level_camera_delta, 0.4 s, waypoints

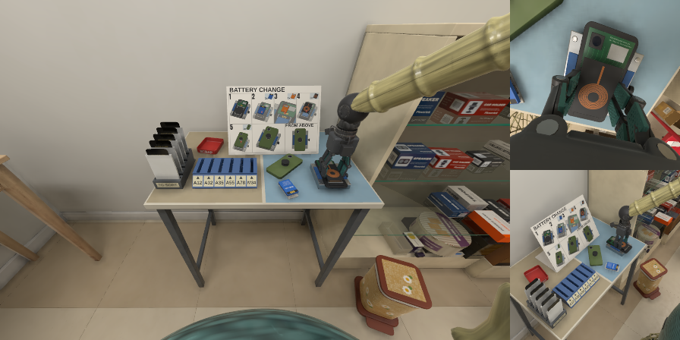R 290 418 519, 0 100 0, 100 0 1, 58. Base. Camera 468, 0 63 78, 100 0 0

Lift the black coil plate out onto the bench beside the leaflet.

R501483510500508500487 B500500500
